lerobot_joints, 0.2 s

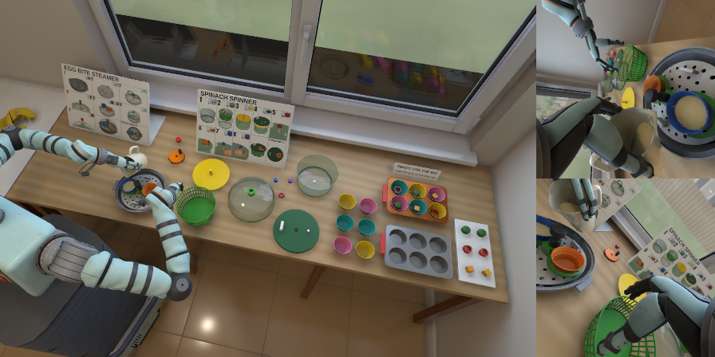R joints 22 60 -15 129 74 -92 60, 442 -259 132, -1 0 -100, 96 27 -1, 78, tips 13 -6 104, 18 84 106, 3 85 105. L joints 65 40 -63 116 55 -69 25, 479 -8 141, 48 5 -88, -23 97 -7, 79, tips 13 7 104, 18 -86 105, 4 -82 106. Torso joints 227. Base. Camera 26 -831 1354, 47 21 -86, 45 -89 3
{"right_j1.pos": 21.8, "right_j2.pos": 59.6, "right_j3.pos": -14.6, "right_j4.pos": 129.4, "right_j5.pos": 73.9, "right_j6.pos": -92.0, "right_j7.pos": 60.0, "right_grip.pos": 97, "right_thumb_x.pos": 13.1, "right_thumb_y.pos": -6.5, "right_thumb_z.pos": 104.2, "right_index_x.pos": 17.9, "right_index_y.pos": 84.1, "right_index_z.pos": 105.5, "right_middle_x.pos": 3.3, "right_middle_y.pos": 84.7, "right_middle_z.pos": 105.1, "left_j1.pos": 64.9, "left_j2.pos": 40.4, "left_j3.pos": -62.6, "left_j4.pos": 116.5, "left_j5.pos": 55.3, "left_j6.pos": -69.4, "left_j7.pos": 25.2, "left_grip.pos": 98, "left_thumb_x.pos": 12.5, "left_thumb_y.pos": 7.1, "left_thumb_z.pos": 103.6, "left_index_x.pos": 18.5, "left_index_y.pos": -86.3, "left_index_z.pos": 105.0, "left_middle_x.pos": 3.9, "left_middle_y.pos": -81.9, "left_middle_z.pos": 106.5, "t1.pos": 227.0, "forward.pos": 0.0, "left.pos": 0.0, "turn_left.pos": 0.0}

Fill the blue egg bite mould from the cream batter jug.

{"right_j1.pos": 21.8, "right_j2.pos": 59.4, "right_j3.pos": -14.7, "right_j4.pos": 129.4, "right_j5.pos": 73.8, "right_j6.pos": -92.0, "right_j7.pos": 60.0, "right_grip.pos": 97, "right_thumb_x.pos": 13.2, "right_thumb_y.pos": -6.3, "right_thumb_z.pos": 104.3, "right_index_x.pos": 17.9, "right_index_y.pos": 84.2, "right_index_z.pos": 105.5, "right_middle_x.pos": 3.3, "right_middle_y.pos": 84.3, "right_middle_z.pos": 105.1, "left_j1.pos": 67.1, "left_j2.pos": 36.0, "left_j3.pos": -63.1, "left_j4.pos": 113.4, "left_j5.pos": 54.7, "left_j6.pos": -71.5, "left_j7.pos": 26.6, "left_grip.pos": 79, "left_thumb_x.pos": 11.8, "left_thumb_y.pos": -32.8, "left_thumb_z.pos": 103.6, "left_index_x.pos": 16.8, "left_index_y.pos": -57.5, "left_index_z.pos": 107.9, "left_middle_x.pos": 2.6, "left_middle_y.pos": -60.9, "left_middle_z.pos": 104.3, "t1.pos": 227.1, "forward.pos": -0.1, "left.pos": 0.1, "turn_left.pos": 0.0}
